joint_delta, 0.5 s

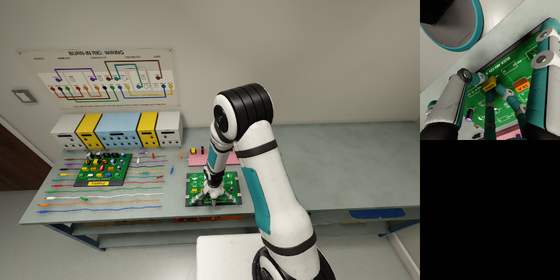R joints -23 43 126 -1 11 25, 415 150 35, 0 0 -100, 100 -3 0, 22, tips 0 -20 146, 111 -36 131, 11 15 146, -11 15 146, -110 -36 132. Torso joints 828. Base. Camera 21 185 921, 66 -3 -75, -4 -100 0

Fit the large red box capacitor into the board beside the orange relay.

R578446492503562419504t500499501i503499497m502502501r499502501l498499498 B500500500
